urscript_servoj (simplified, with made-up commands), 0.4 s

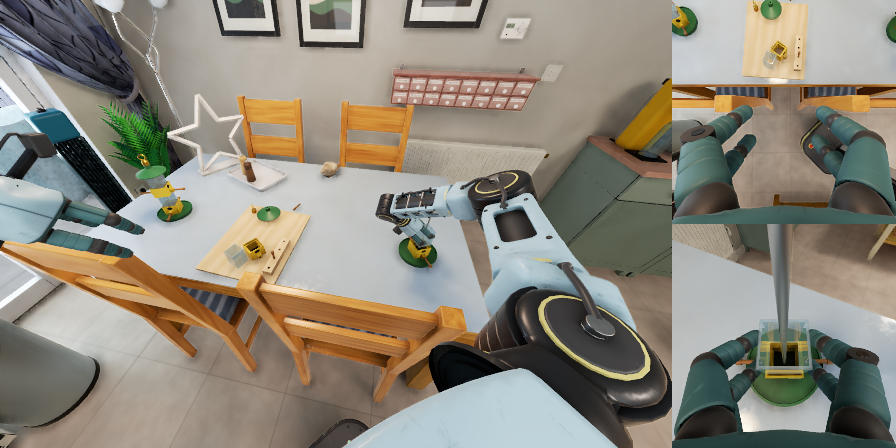R joints 87 62 -125 72 60 -81 -138, 422 -617 114, -22 -69 -68, -95 31 0, 43, tips 19 -29 130, 19 30 131, -19 30 131, -19 -30 131. L joints 90 43 -60 102 90 -93 104, 516 116 438, 32 -32 -89, -71 -71 0, 65, tips 18 41 131, 19 -40 131, -19 -40 131, -19 40 131. Torso joints 749. Base. Head -33 43. Camera 123 -47 685, 61 -40 -68, -55 -83 0
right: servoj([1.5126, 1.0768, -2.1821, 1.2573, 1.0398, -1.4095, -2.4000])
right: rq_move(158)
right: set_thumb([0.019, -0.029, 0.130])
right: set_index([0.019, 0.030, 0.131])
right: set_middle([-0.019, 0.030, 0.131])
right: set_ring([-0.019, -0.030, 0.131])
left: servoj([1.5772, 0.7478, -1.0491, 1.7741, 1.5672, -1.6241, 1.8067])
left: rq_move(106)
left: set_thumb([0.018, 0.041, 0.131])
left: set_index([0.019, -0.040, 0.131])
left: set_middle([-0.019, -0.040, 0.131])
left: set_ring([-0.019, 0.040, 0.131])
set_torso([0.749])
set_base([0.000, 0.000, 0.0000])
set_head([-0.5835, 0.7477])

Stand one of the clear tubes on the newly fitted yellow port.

right: servoj([1.4687, 1.0540, -2.1774, 1.2225, 1.0500, -1.3677, -2.3877])
right: rq_move(191)
right: set_thumb([0.019, -0.016, 0.127])
right: set_index([0.019, 0.011, 0.126])
right: set_middle([-0.019, 0.012, 0.126])
right: set_ring([-0.019, -0.014, 0.128])
left: rq_move(105)
left: set_index([0.019, -0.041, 0.131])
left: set_middle([-0.019, -0.041, 0.130])
left: set_ring([-0.019, 0.041, 0.131])
set_head([-0.5847, 0.7476])
